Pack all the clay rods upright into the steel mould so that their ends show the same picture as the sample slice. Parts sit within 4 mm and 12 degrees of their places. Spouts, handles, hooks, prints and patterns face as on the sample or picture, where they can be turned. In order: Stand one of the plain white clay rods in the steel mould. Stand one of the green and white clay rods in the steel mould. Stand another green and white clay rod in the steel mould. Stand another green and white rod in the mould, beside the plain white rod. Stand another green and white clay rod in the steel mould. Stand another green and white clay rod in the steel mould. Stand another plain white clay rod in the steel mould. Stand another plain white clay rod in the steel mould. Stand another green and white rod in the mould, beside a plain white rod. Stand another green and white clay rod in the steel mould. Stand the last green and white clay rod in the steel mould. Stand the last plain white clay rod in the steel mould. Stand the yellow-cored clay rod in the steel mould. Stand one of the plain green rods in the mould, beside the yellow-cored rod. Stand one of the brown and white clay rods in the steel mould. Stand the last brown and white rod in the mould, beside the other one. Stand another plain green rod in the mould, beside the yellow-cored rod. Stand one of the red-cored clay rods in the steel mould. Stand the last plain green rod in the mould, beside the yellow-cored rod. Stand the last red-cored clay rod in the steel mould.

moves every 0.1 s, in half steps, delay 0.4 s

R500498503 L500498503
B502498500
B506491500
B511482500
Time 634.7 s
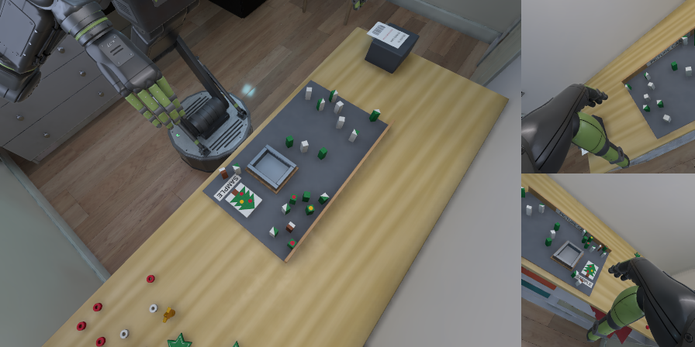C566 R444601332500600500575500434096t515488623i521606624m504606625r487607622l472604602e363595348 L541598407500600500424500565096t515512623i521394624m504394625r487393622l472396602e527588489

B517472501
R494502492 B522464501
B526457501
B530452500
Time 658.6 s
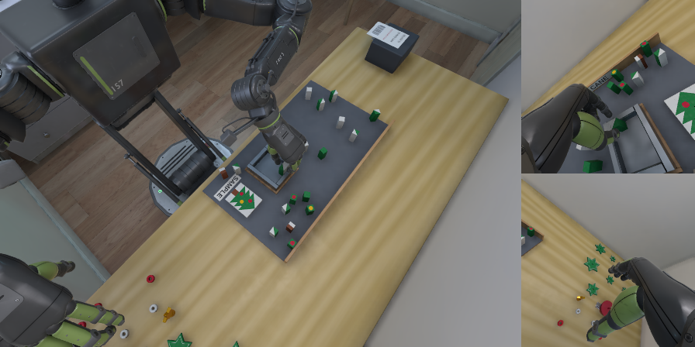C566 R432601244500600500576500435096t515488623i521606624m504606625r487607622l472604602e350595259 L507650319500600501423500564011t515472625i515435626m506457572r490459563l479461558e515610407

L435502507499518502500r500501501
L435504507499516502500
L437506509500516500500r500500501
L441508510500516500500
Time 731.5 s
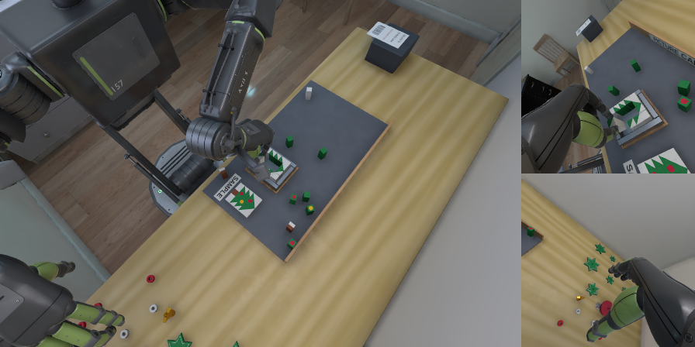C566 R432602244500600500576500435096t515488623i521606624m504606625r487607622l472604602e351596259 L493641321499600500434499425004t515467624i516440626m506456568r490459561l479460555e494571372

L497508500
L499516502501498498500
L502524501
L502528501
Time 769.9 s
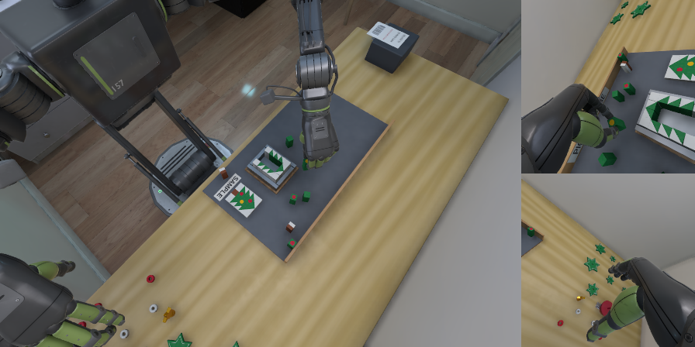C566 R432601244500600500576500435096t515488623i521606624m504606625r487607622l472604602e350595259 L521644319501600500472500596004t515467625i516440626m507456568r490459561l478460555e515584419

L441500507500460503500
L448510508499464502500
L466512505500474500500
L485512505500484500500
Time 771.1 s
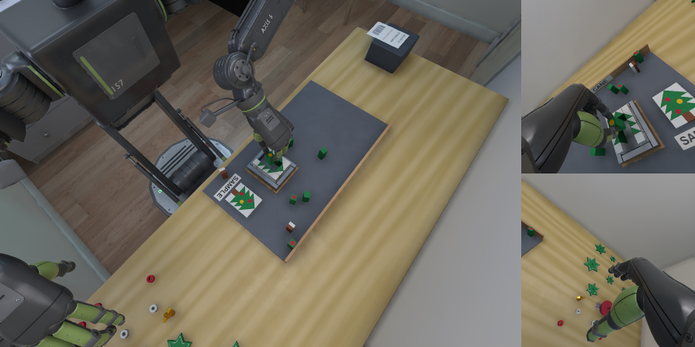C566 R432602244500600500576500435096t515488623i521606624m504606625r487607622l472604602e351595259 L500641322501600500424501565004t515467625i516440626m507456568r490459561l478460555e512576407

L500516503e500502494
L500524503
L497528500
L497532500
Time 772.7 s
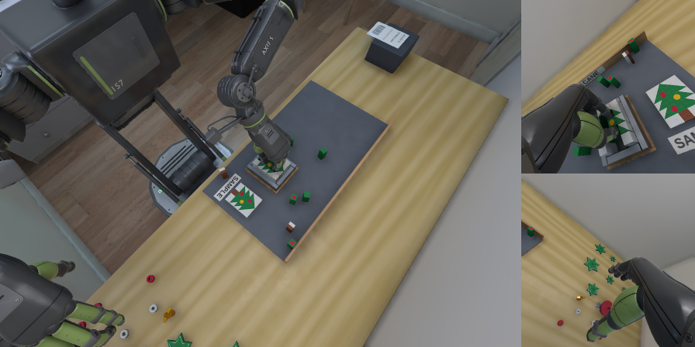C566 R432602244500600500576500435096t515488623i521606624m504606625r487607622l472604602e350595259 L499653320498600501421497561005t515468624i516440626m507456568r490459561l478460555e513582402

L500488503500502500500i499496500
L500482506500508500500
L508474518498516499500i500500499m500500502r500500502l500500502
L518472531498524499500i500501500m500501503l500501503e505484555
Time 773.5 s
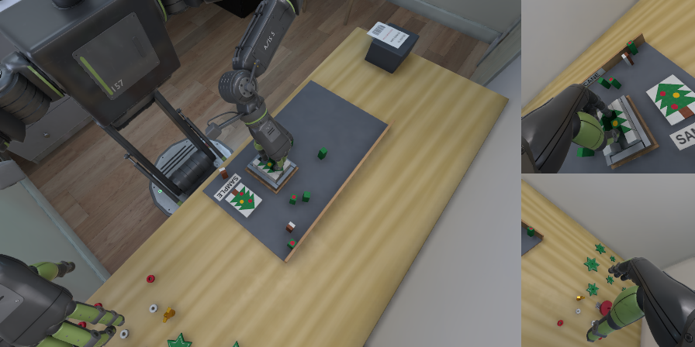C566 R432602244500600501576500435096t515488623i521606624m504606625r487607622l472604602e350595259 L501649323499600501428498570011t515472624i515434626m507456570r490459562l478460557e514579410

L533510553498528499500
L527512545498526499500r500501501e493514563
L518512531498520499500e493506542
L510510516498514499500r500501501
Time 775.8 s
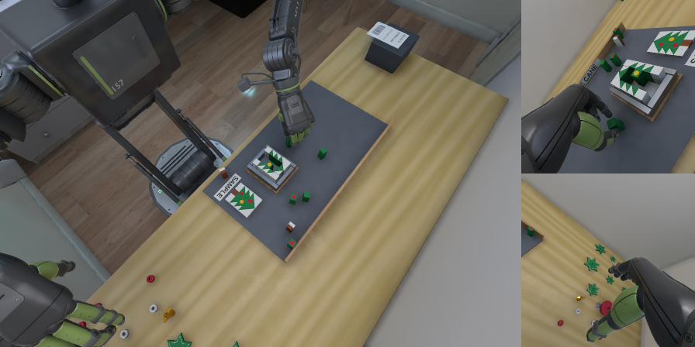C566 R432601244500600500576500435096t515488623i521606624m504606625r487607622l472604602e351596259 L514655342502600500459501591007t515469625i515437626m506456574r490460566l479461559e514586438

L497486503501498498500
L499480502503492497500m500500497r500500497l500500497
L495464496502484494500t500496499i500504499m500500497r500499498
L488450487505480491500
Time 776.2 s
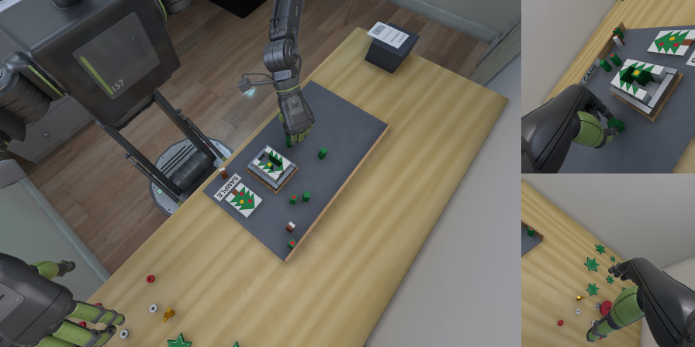C566 R432602244500600500576500435096t515488623i521606624m504606625r487607622l472604602e351596259 L514655342502600500459501591005t515468625i516441626m506456574r490460566l479461559e514586438

L475446471506476490500r500499498l500499499
L466448454506476490500e497452412
L459460443506476490500e491452394
L456474438508474491500e485460383
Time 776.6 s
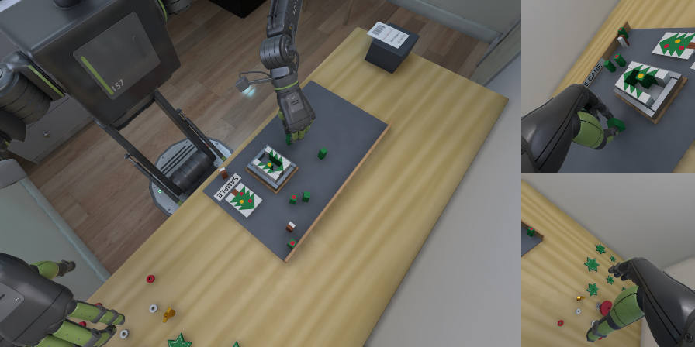C566 R432601244500600500576500435096t515488623i521606624m504606625r487607622l472604602e351596259 L513648341506600503450500587005t515468624i516441626m506456569r490459562l479461556e514582434

L461492445508474491500e479474387
L467502455508476491500
L478508476507482492500
L491510492504488495500
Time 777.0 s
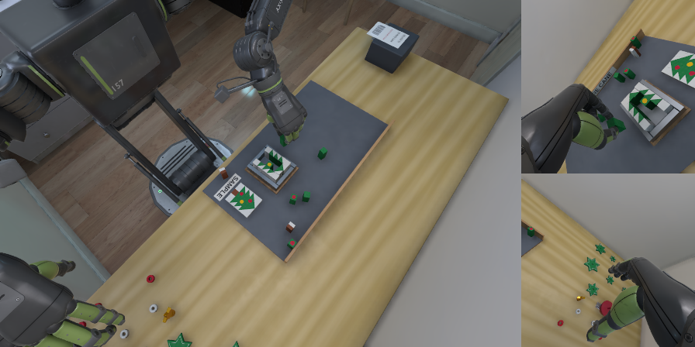C566 R432601244500600500576500435096t515488623i521606624m504606625r487607622l472604602e351595259 L505640329511599510435500576005t515468624i516441626m506456569r490459561l478460555e512573413

L499506502
hold
hold
L499498502
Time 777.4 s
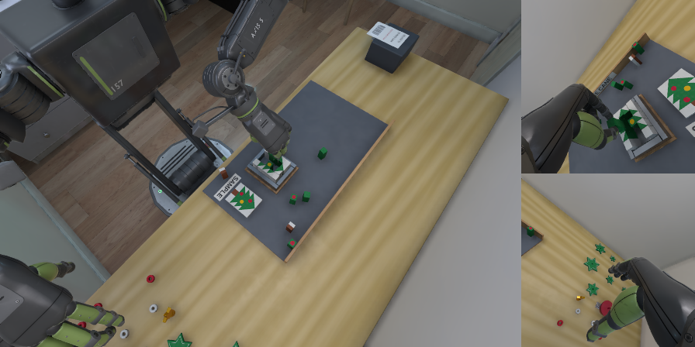C566 R431602244500600501576500435096t515488623i521606624m504606625r487607622l472604602e350595259 L500641322515598516425501567005t515468624i516441626m506456569r490459561l478460555e508571398

hold
hold
L500500500498500499500
L500500500498500496500
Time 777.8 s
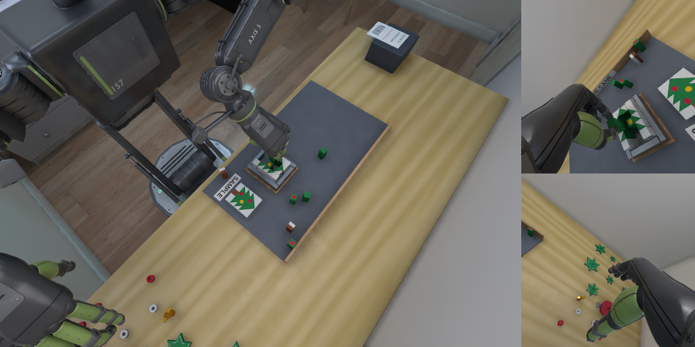C566 R432601244500600500576500435096t515488623i521606624m504606625r487607622l472604602e351595259 L500642323515598516424501565005t515468624i516441626m506456569r490459561l478460555e508571397

L500506500
L500510503498500499500
L500508503
L499502502
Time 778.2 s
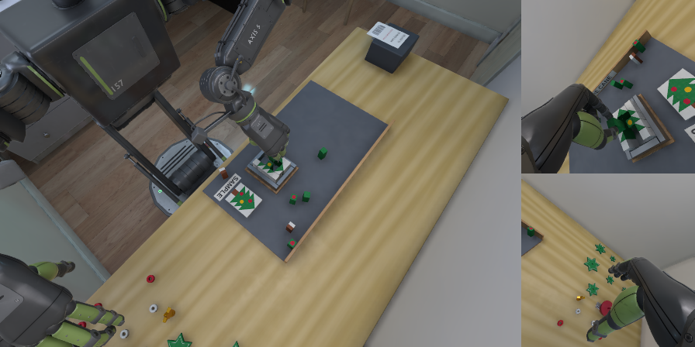C566 R432602244500600500576500435096t515488623i521606624m504606625r487607622l472604602e350595259 L500642322516598516424501565005t515468624i516441626m506456569r490459561l478460555e508571396

L497500500
L499500502499500502500
L502502507492500506500
L506504511485500511500
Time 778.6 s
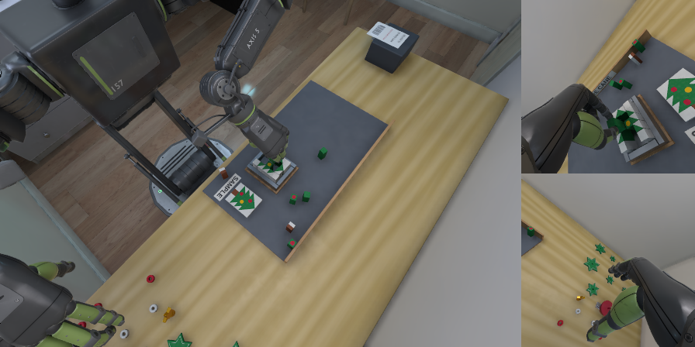C566 R432602244500600500576500435096t515488623i521606624m504606625r487607622l472604602e350595259 L500644322517597515424503565005t515468624i516441626m506456569r490459561l478460555e508572396

L508510512483500514500
L508516512484500515500
L505520510487500512500
L502522507491500508500
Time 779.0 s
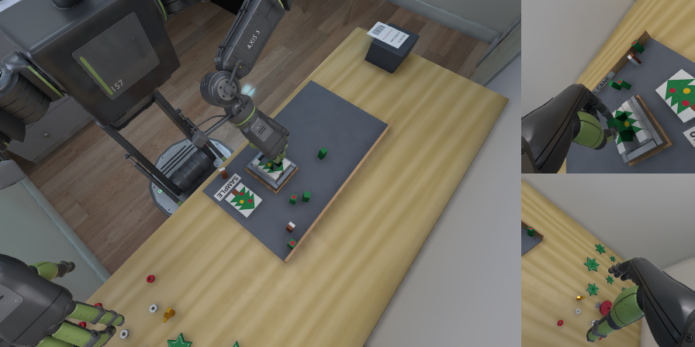C566 R431602244500600501576500435096t515488623i521606624m504606625r487607622l472604602e350595259 L500645322513599510424503565005t515468624i516441626m506456569r490459561l478460555e510574400

L499526504495500503500e505516504
L500526503e503510497
L500516503
hold
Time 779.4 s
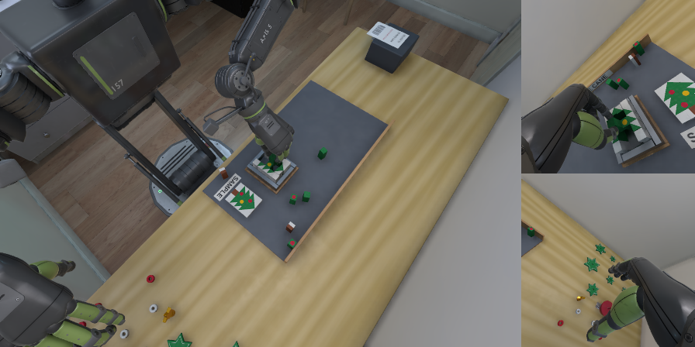C566 R432601244500600500576500435096t515488623i521606624m504606625r487607622l472604602e350595259 L501649323504600500424503565005t515468624i516441626m506456569r490459561l478460555e513579406

hold
hold
L500500503t501497499i501503499m500500499
L500502503t500499500i500501500
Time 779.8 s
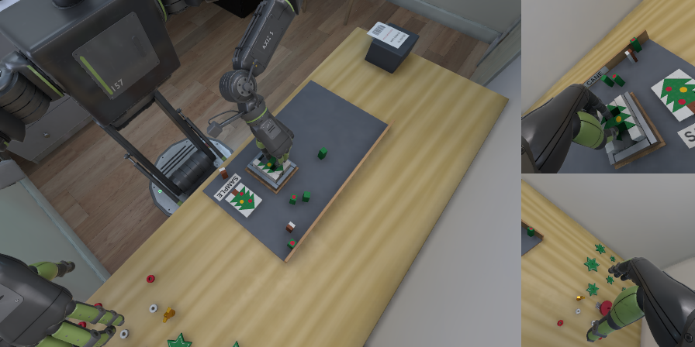C566 R432602244500600501576500435096t515488623i521606624m504606625r487607622l472604602e350595259 L501653323503600500424503565005t515468624i516441626m506456569r490459561l478460555e513581406

Lt500501500i500499500m500500501
Lt500503500i499497500m500500501
L499496502t500504500i499496500
L499494502
L500488503500504500500t501500500i500496500m500500501r500500502l500500502
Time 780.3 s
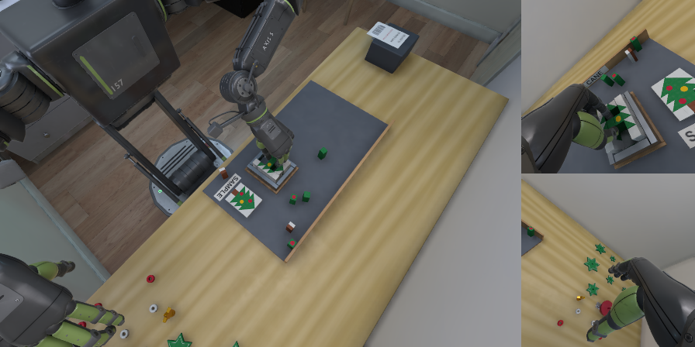C566 R432602244500600500576500435096t515488623i521606624m504606625r487607622l472604602e350595259 L502654323504600500424503565006t515469624i516440626m506456569r490459561l478460555e513581406

L499482502500508500500t500499500m500501503l501501502
L492478501499516502500i500499500m500501503r500500503l501501503
L482476500499528502500m500500502l500500502
L472482499500540500500m500500502r500500502l500500502
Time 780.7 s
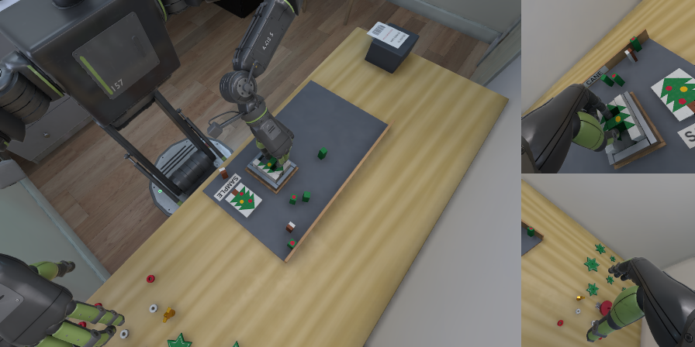C566 R432602244500600500576500435096t515488623i521606624m504606625r487607622l472604602e350595259 L501653323504600500424503565011t515472624i515437626m506456570r490459561l478460555e513581406

L466488497500548500500r500500502
L464492495500558500500e502496523
L464494495502564501500r500501501e500494518
L463496497502566501500e501494517
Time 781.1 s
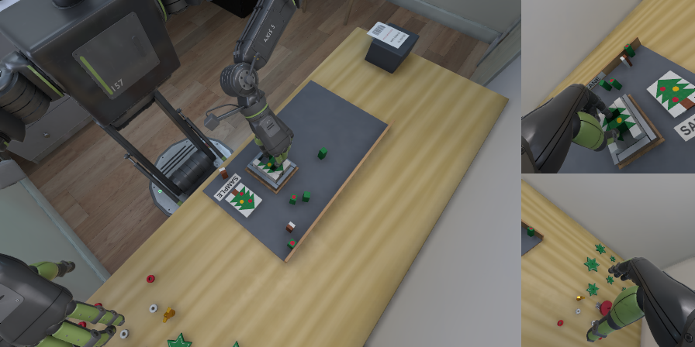C566 R432602244500600500576500435096t515488623i521606624m504606625r487607622l472604602e350595259 L498649323503600499439503579011t515471624i515435626m506456573r490459564l478461559e514579410

L464498498499566502500e499496507
L466498497499566502500
L466498497500566500500
L463500497500566500500
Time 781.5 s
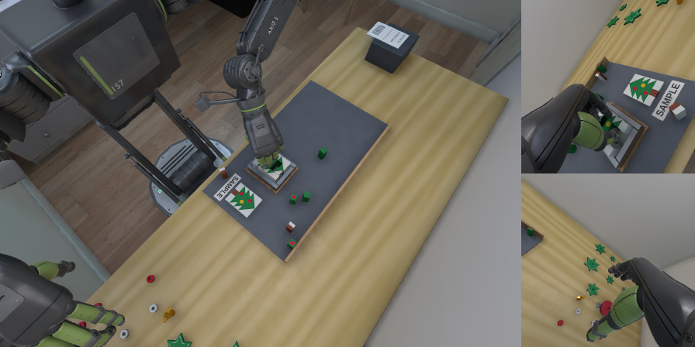C566 R432602244500600500576500435096t515488623i521606624m504606625r487607622l472604602e350595259 L490648321502600499481501598010t515471624i515435626m506457574r490460566l479461559e514578414

L463502497500566500500
L463502497500566500500
L463502497500566500500
L463504497500564500500
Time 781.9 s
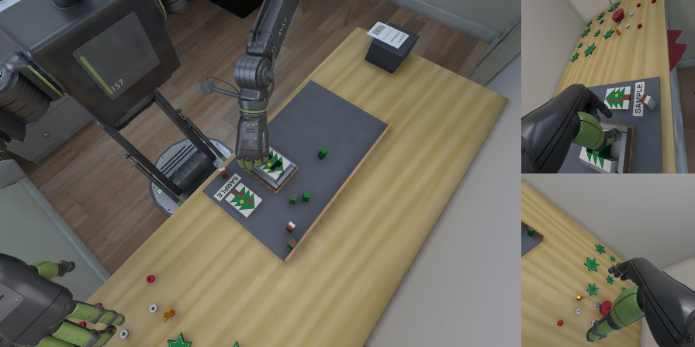C566 R432602244500600500576500435096t515488623i521606624m504606625r487607622l472604602e350595259 L482648320501600499529501596010t515471624i515435626m506457574r490460566l479461559e514580413

L463506497500558500500
L463506497498548499500e493520459
L466508497498538499500
L476510500501526498500
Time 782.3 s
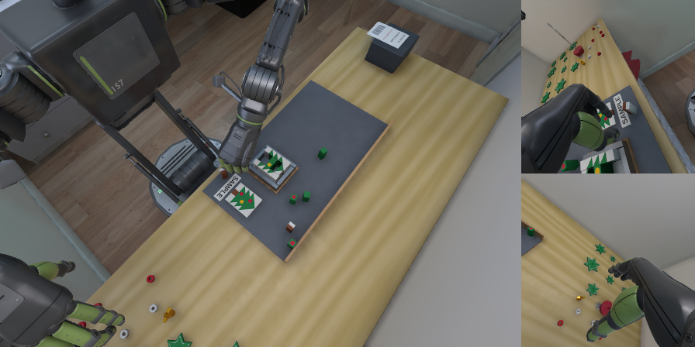C566 R432602244500600500576500435096t515488623i521606624m504606625r487607622l472604602e350595259 L475648319500600499566501575010t515471624i515435626m506457574r490460566l479461559e515590406

L487510502500516500500
L496504502
hold
hold
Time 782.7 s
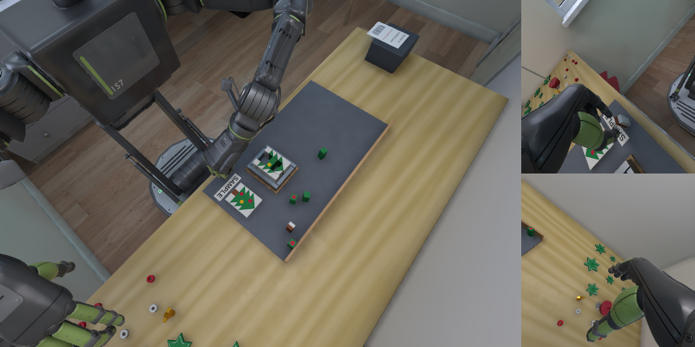C566 R431602244500600500576500435096t515488623i521606624m504606625r487607622l472604602e350595259 L467650317500600499587500549010t515471624i515435626m506457574r490460566l479461559e513593398

hold
L499506502
L499514502501500498500
L500516503
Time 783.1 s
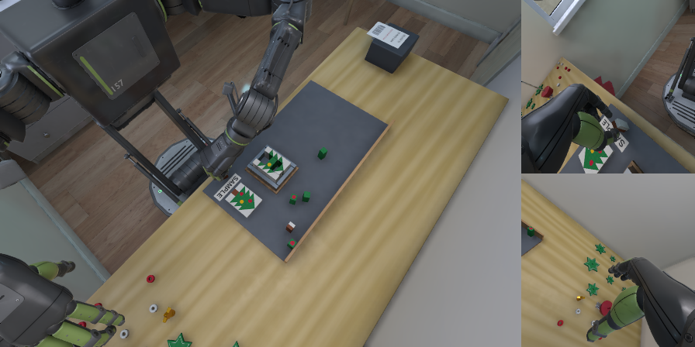C566 R432602244500600500576500435096t515488623i521606624m504606625r487607622l472604602e350595259 L467652317500600499589500545010t515471624i515435626m506457574r490460566l479461559e513594397

L500512503
hold
hold
hold
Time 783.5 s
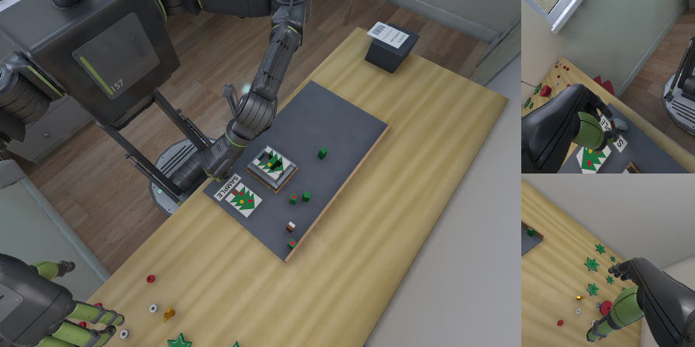C566 R432602244500600500576500435096t515488623i521606624m504606625r487607622l472604602e350595259 L466654317501600499589499545010t515471624i515435626m506457574r490460566l479461559e513596396

L500500503t500495500i500507500
L500504503
Lt500495500i501508499
Lt500499500i501504499
L500496503t500496499i501507498m500500498r500500499l500500499
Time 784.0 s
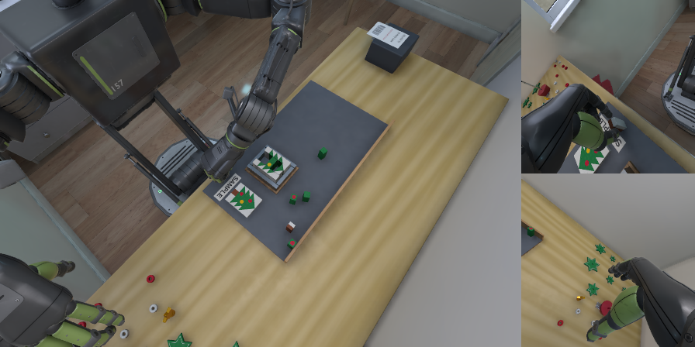C566 R432602244500600500576500435096t515488623i521606624m504606625r487607622l472604602e350595259 L466655317501600499589499545009t515470624i515437626m506457574r490460566l479461559e513596396

L500492503t501495498i501506498m500500497r500500497l500500498
L499486502498498499500t501493498i501506498m500500497l501500497
L499480504498492499500t501494499m500500497r500500497
L502472504499482502500e502474513
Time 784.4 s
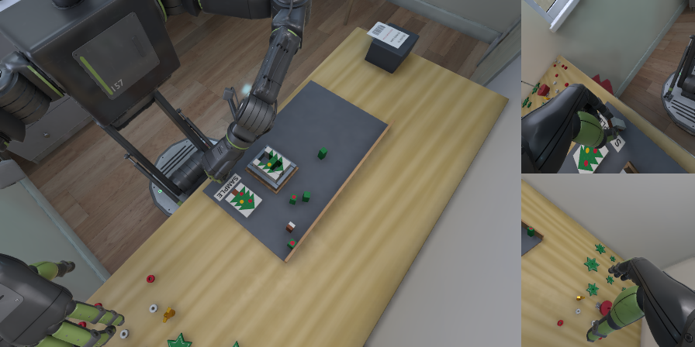C566 R432602244500600500576500435096t515488623i521606624m504606625r487607622l472604602e350595259 L467656317501600499589499545005t515469625i516441626m506456574r490460566l479461559e513596396

L509468505499472502500m500500498r499499498l500499499
L512468508500462500500
L518470510500450500500
L522472511500442500500
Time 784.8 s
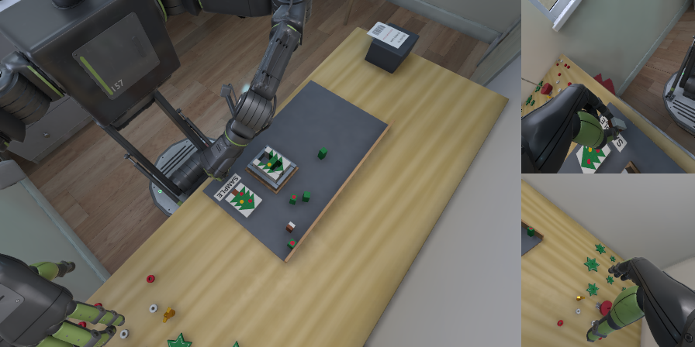C566 R432602244500600501576500435096t515488623i521606624m504606625r487607622l472604602e350595259 L467652317501600499586500551005t515469625i516442626m506456570r491460562l479461556e513593398

L525476511499438502500e494438534
L526478512499434502500e489434531
L526480512500434500500e486440522
L529482512502434501500e486450517
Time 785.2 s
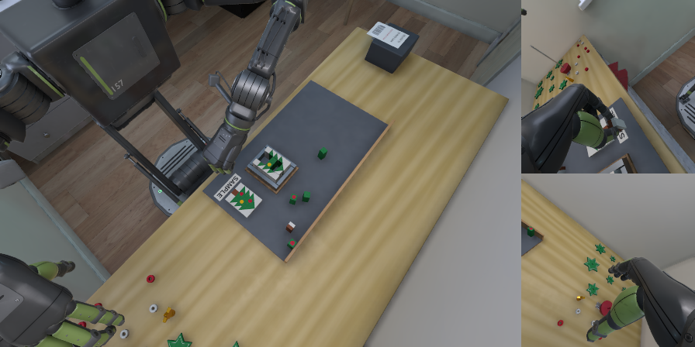C566 R432601244500600500576500435096t515488623i521606624m504606625r487607622l472604602e351595259 L471646319502600499563500577005t515469625i516442626m506456569r490459561l479460556e514584406

L529486512502432501500
L531488513500432500500
L531488513500434500500
L531490513499434502500
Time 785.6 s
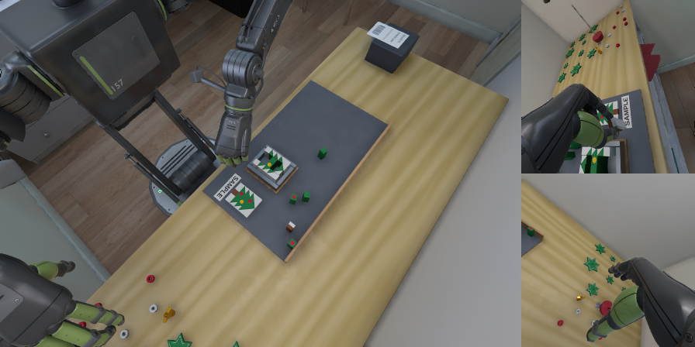C566 R431602244500600501576500435096t515488623i521606624m504606625r487607622l472604602e350595259 L478641321501600500513500599005t515469625i516442626m506456569r490459561l479460556e511571411

L531492513500434500500e492486485
L532494512500436500500e490484478
L532496512500442500500e491486479
L531502513500452500500e493494481
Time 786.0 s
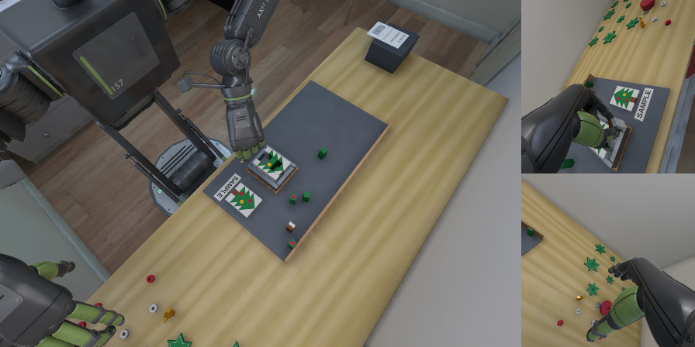C566 R432602244500600500576500435096t515488623i521606624m504606625r487607622l472604602e350595259 L483640323501600500470500595005t515469625i516442626m506456569r490459561l479460556e510567412

L529506515500462500500
L522508511500474500500
L512508508500484500500
L505506504
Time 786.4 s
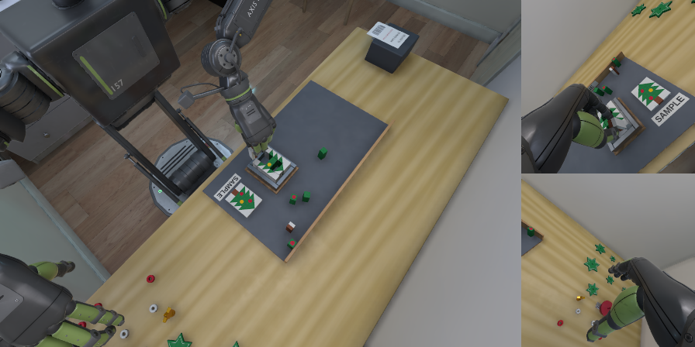C566 R431602244500600501576500435096t515488623i521606624m504606625r487607622l472604602e350595259 L491640326501600500431501572005t515469625i516442626m506456569r490459561l479460556e508565409

L500502503500498500500
L499498502
hold
L500498503
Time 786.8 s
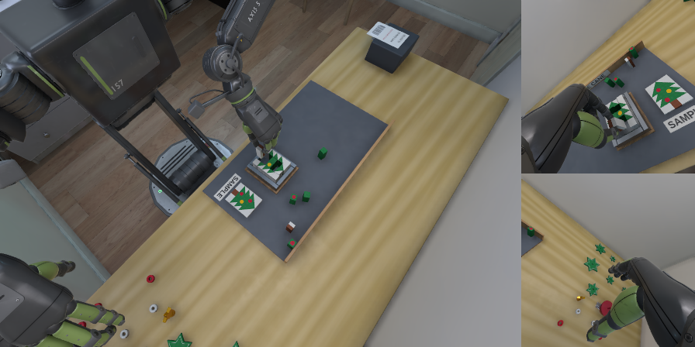C566 R432602244500600500576500435096t515488623i521606624m504606625r487607622l472604602e351595259 L494642327501600500423500564005t515469625i516442626m506456569r490459561l479460556e508566407

L503506500503494503500
L503516497507490504500
L497524497507492504500
L496528499
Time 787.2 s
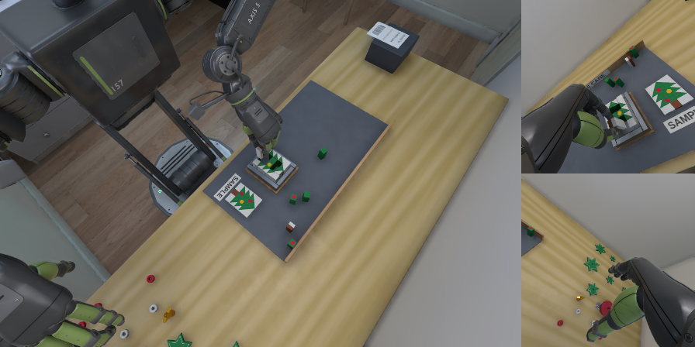C566 R432602244500600500576500435096t515488623i521606624m504606625r487607622l472604602e350595259 L494642327500600500423500564005t515469625i516442626m506456569r490459561l479460556e508566407

L496530502
L497530503e502512489
L497526503
L497518503
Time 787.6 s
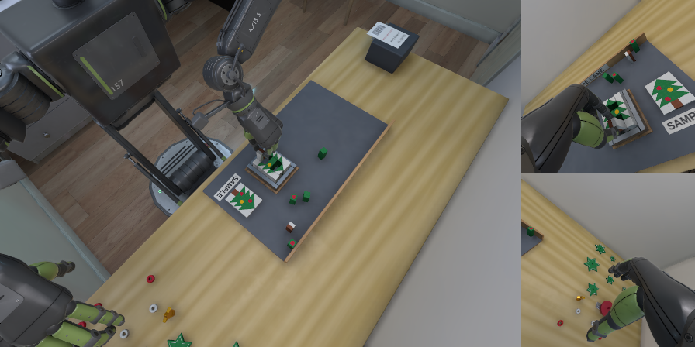C566 R432602244500600501576500435096t515488623i521606624m504606625r487607622l472604602e350595259 L493647326498600504420496560005t515469625i516442626m506456569r490459561l479460556e508568402

L499508502
hold
hold
hold
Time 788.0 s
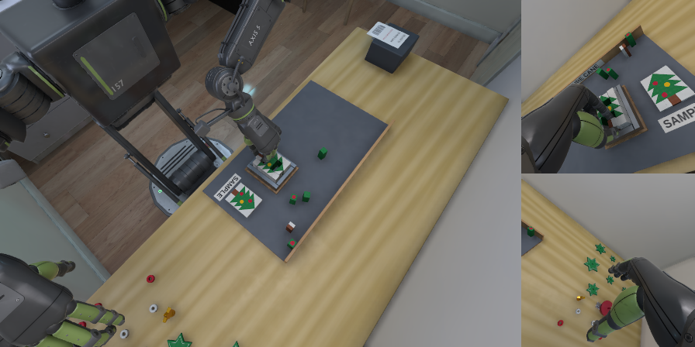C566 R432602244500600500576500435096t515488623i521606624m504606625r487607622l472604602e351596259 L493653326498600504420496560005t515469625i516442626m506456569r490459561l479460556e509570400

L500500503t501497499i500503499
L500502503t499500500i500501500
L500502503t500502500i500498500
Lt500504500i500496500
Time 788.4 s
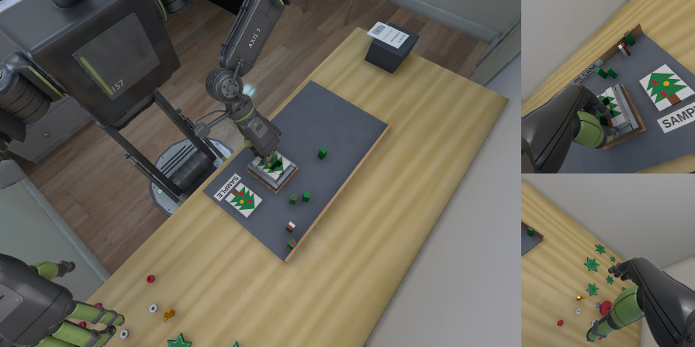C566 R432602244500600500576500435096t515488623i521606624m504606625r487607622l472604602e351596259 L493653326498600504420496560005t515469625i516442626m506456569r490459561l479460556e509571400

Lt500505500i499493500m500500501r500500501l500500501
L499494504t500502500i499495500m500500502r500500502l500500502
L499488504498502499500t500499500m500500502l500501503
L500480500m500500502r500500502
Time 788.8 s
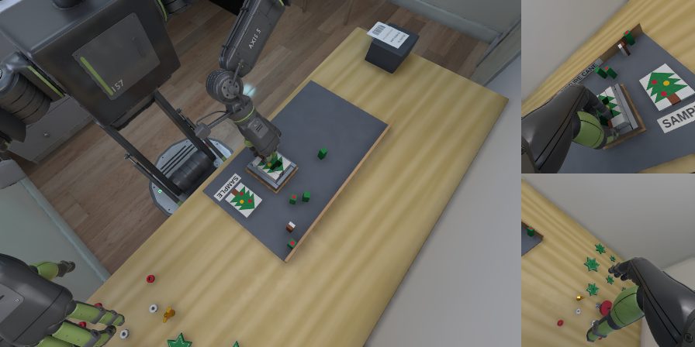C566 R432602244500600500576500435096t515488623i521606624m504606625r487607622l472604602e351596259 L493653326498600504420496560009t515472625i516439626m506456569r490459561l479460556e509571400

L506474487497502500500t500498499m500500502r500500502
L513472469497502500500m500500502r500500502l501500501
L522478445498502499500m500500502
L528488429498502499500i500501500r500500501e485502453
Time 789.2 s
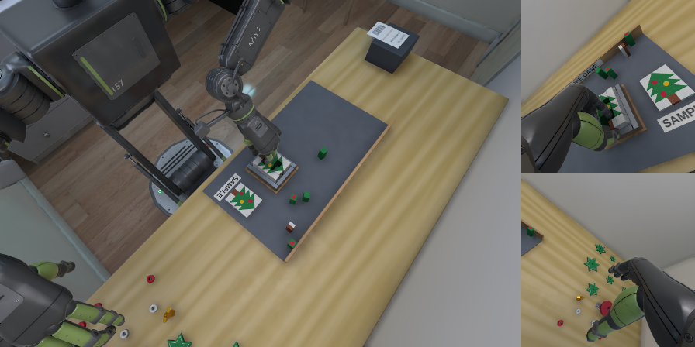C566 R432602244500600500576500435096t515488623i521606624m504606625r487607622l472604602e351596259 L493651326499600504421497561012t515472625i515435626m506456571r490459563l478461558e509570401

L531496421498502499500e485508447
L533498420498502499500e485518444
L531502421498502499500e484524446
L530504423497504497500e481526446
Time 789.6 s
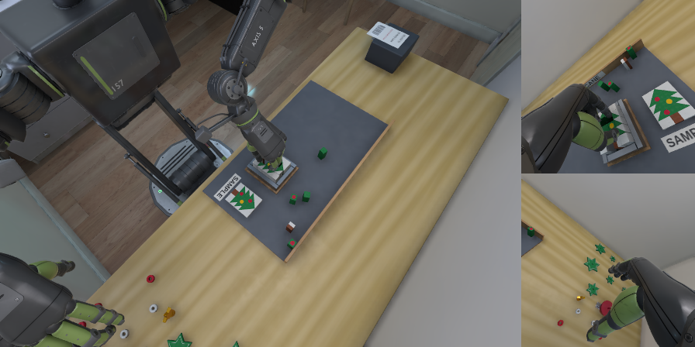C566 R432601244500600500576500435096t515488623i521606624m504606625r487607622l472604602e351596259 L497647314499600503422497562010t515471624i515435626m506456574r490459565l479461559e507570395

L532506424
L532508424
L527510436497502497500
L519510450
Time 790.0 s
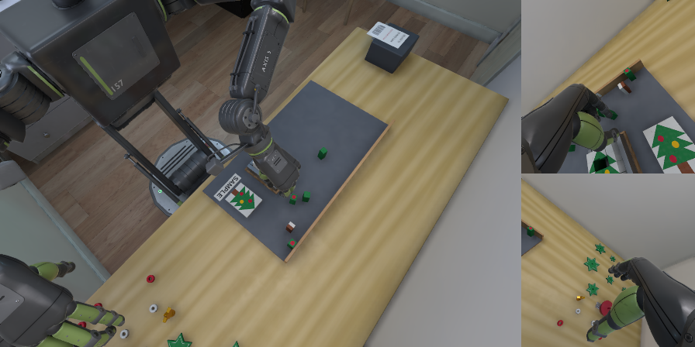C566 R432602244500600500576500435096t515488623i521606624m504606625r487607622l472604602e350595259 L504648296500600502423498564010t515471624i515435626m506456574r490459565l479461559e503574383

L513508469497502497500
L507506485
hold
hold
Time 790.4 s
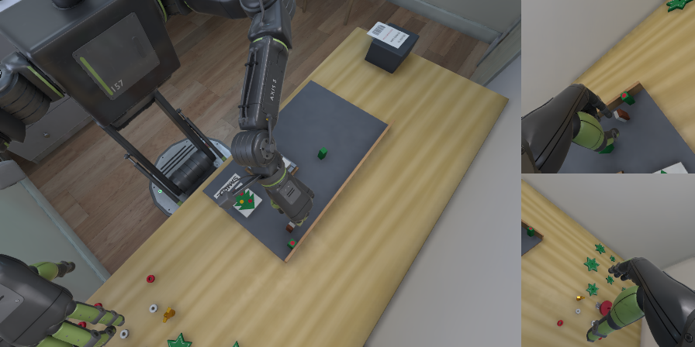C566 R432602244500600500576500435096t515488623i521606624m504606625r487607622l472604602e350595259 L510650282500600502424499565010t515471624i515435626m506456574r490459565l479461559e498582372

hold
hold
L502506501499502502500
L500514500
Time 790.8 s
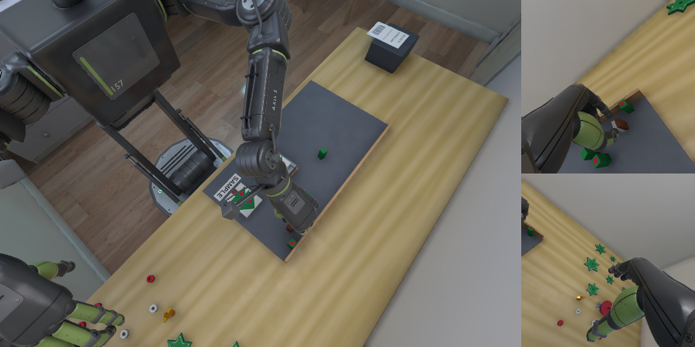C566 R432601244500600500576500435096t515488623i521606624m504606625r487607622l472604602e351595259 L511651279501600501424500565010t515471624i515435626m506456574r490459565l479461559e497584371

L502516501
L499512502
hold
hold
hold
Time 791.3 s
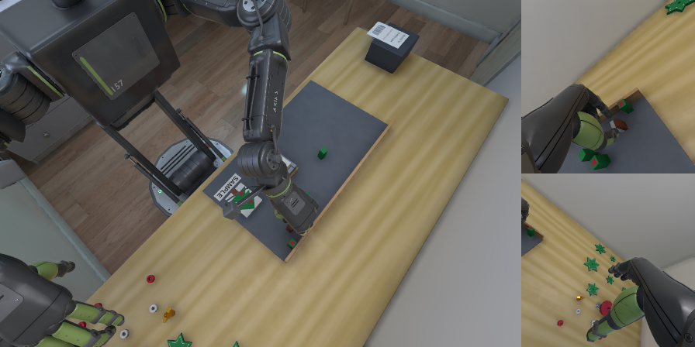C566 R432602244500600500576500435096t515488623i521606624m504606625r487607622l472604602e351595259 L511653279501600500425500566010t515471624i515435626m506456574r490459565l479461559e498585370

L502500504t500496500i500507499
L502502504
Lt500496500i501506500
Lt501500500i500501500
L500496503t501497499i501504499m500500499r500500499l500500499
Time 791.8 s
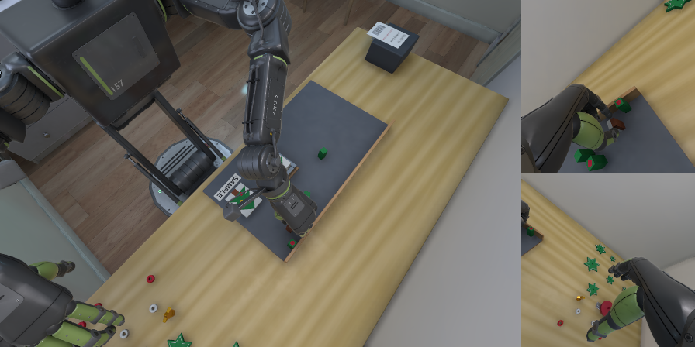C566 R432602244500600500576500435096t515488623i521606624m504606625r487607622l472604602e350595259 L511655279500600500425500566010t515471624i515436626m506456574r490459565l479461559e498586370

L500494503m500500497r500500497l500500498
L499486502503500497500t500494499i501505499l500500497e491490495
L496478505504500495500m500500497r500500497e490482494
L493466515504500495500t500495499m500500497l500499498e496474502
